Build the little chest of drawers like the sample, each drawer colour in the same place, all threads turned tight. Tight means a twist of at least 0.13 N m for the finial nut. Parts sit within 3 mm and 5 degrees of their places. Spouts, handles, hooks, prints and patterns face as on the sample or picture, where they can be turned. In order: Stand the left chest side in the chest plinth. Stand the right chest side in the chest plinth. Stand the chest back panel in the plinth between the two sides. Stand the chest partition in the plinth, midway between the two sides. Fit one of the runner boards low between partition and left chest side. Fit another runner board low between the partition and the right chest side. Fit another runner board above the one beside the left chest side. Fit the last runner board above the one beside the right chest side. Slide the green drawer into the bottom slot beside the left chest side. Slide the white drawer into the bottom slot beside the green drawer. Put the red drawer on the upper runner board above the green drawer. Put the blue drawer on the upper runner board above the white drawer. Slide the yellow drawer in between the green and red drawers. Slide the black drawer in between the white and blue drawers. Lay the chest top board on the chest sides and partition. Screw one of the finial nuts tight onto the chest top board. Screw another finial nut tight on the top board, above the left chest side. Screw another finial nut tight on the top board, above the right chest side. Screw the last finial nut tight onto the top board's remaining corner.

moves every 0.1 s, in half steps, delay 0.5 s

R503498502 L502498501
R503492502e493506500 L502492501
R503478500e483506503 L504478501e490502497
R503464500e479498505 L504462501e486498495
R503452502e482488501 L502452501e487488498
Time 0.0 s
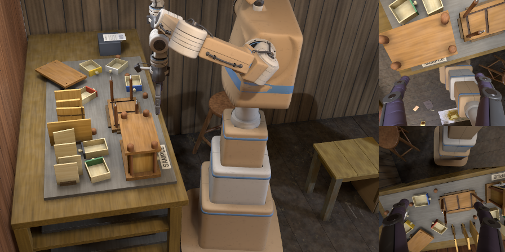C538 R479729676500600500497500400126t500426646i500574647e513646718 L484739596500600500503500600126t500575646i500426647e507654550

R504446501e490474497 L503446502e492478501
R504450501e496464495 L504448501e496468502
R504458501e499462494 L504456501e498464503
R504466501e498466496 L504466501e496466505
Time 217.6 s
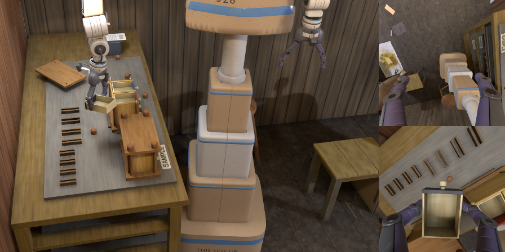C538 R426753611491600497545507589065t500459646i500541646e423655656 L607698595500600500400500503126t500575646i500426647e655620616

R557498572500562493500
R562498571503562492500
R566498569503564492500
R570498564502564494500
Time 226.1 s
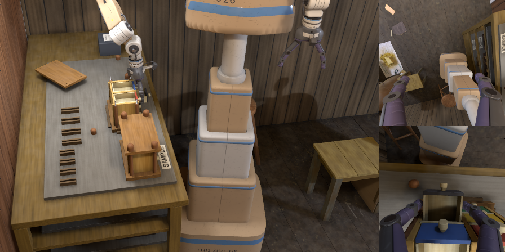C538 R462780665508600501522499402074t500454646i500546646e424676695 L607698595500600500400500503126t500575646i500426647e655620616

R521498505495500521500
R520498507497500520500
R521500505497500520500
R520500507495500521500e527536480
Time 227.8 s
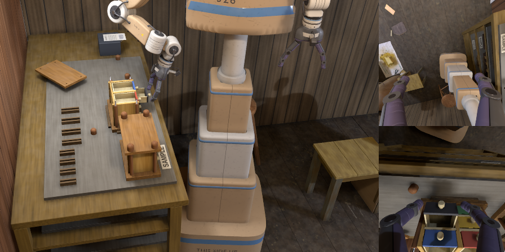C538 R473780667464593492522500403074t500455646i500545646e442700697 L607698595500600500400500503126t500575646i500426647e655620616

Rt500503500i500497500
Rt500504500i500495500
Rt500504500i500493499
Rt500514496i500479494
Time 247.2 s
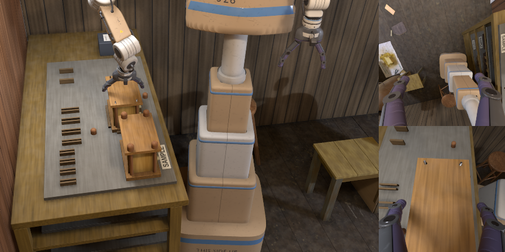C538 R446762649488586549598501522126t500421643i500578644e433661640 L607698595500600500400500503126t500575646i500426647e655620616

hold
R490492490492506501500t500513503i500489503
R476488475482514504500t500514503
R458492456474522505500
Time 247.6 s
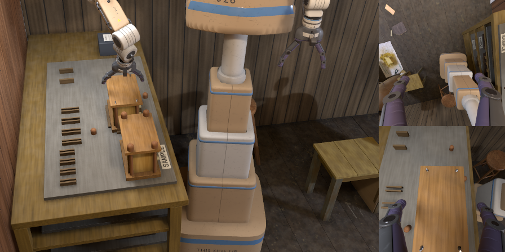C538 R446754649489587547598502520126t500421643i500578644e429655644 L607698595500600500400500503126t500575646i500426647e655620616

R444500444469528505500t500509500i500487500
R437504437468530503500t500507500i500488500
R435504433466530502500i500489500
R438504432466530499500t500505500i500489500
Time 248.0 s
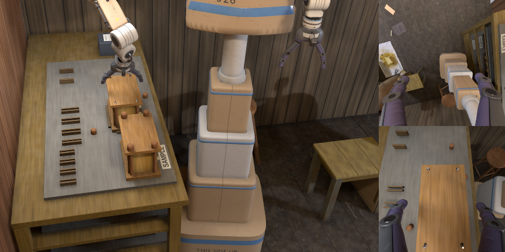C538 R444753647490589544599503516126t500427645i500574645e428655645 L607698595500600500400500503126t500575646i500426647e655620616

R440506436467530498500t500505500i500488500
R451516449474526498500t500506500i500489500
R464532464478518499500t500507500i500488500
R481556479486510499500t500508500i500488500
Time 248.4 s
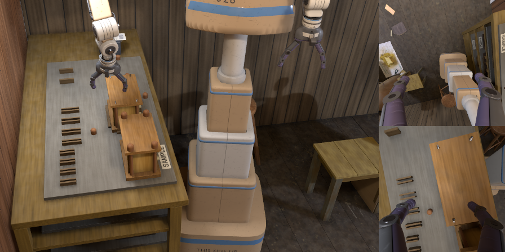C538 R432754634495597525600507494102t500440646i500559647e423652654 L607698595500600500400500503126t500575646i500426647e655620616

R493578490493506500500t500508500i500488500e520536460
R500594497t500508500i500488500
R503598502t500508500i500495500
R505580506t500508500i500495500
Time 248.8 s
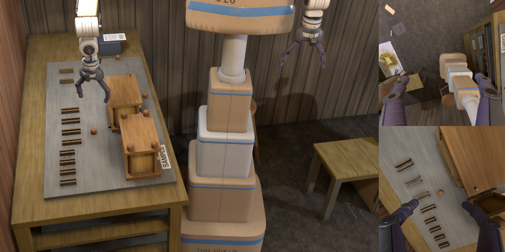C538 R419758620499600505596502473084t500446646i500546647e422653659 L607698595500600500400500503126t500575646i500426647e655620616

R505552504t500511500i500496500
R505524504t500512500
Rt500506499i500489498
Rt500504500i500499500
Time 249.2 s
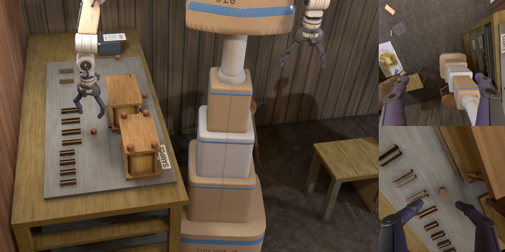C538 R417776618500600501595500469060t500456646i500533647e425660653 L607698595500600500400500503126t500575646i500426647e655620616

Rt500502500
R503498502
R503506502500498500500
R503516502
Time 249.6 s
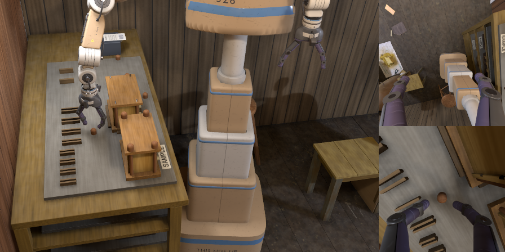C538 R417786618500600500595500469044t500469646i500529647e430670648 L607698595500600500400500503126t500575646i500426647e655620616

R502520501
R503522502
R503518502
R502516501
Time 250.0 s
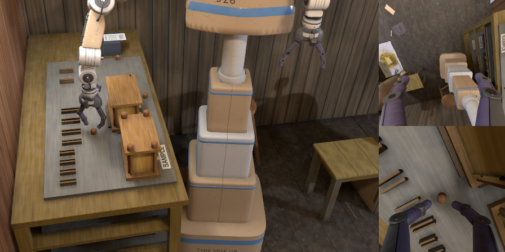C538 R417787618500600500595500469040t500471646i500528647e430670649 L607698595500600500400500503126t500575646i500426647e655620616

hold
R503500502
hold
hold
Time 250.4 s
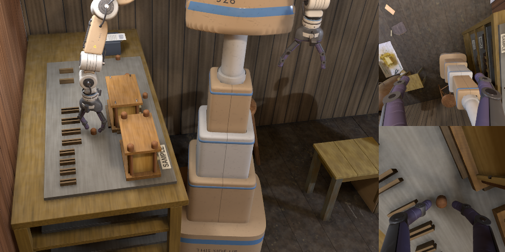C538 R418792618500600500595500470040t500471646i500528647e433675647 L607698595500600500400500503126t500575646i500426647e655620616

Rt500505500i500495500
hold
Rt500505500i500495500
Rt500505500i500494500
Rt500505500i500495500
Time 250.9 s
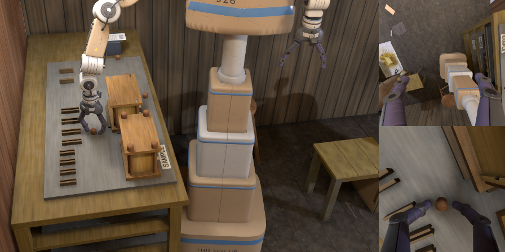C538 R417794618500600500595500470040t500471646i500528647e435677646 L607698595500600500400500503126t500575646i500426647e655620616

Rt500505500i500495500
Rt500505500i500494500
Rt500503500i500498500
Rt500505498i500492497
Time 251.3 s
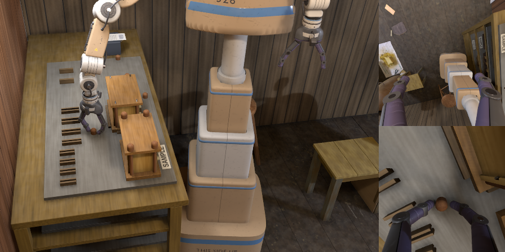C538 R417794618500600500595500470030t500477646i500523647e435677646 L607698595500600500400500503126t500575646i500426647e655620616

Rt500509496i500485494
R502492501t500513494i500480491
R503476502
R503454502500496500500t500513495i500480492
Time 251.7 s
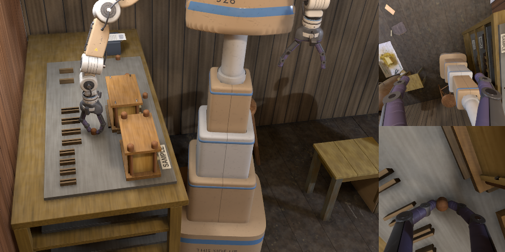C538 R417794618500600500595500470021t500481647i500519647e435677646 L607698595500600500400500503126t500575646i500426647e655620616

R510428507501486498500
R516406509502476497500
R520394510502468497500
R522388511502462494500
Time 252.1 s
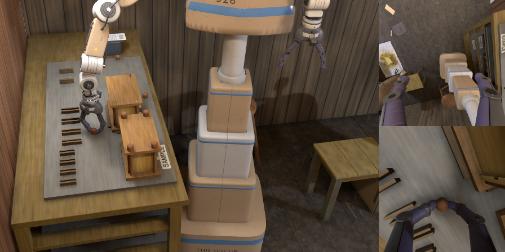C538 R417793618500600500595500470018t500483646i500518646e435677646 L607698595500600500400500503126t500575646i500426647e655620616

R523386512502460494500
R524386511502458494500
R526386512503454492500
R528394513503450492500
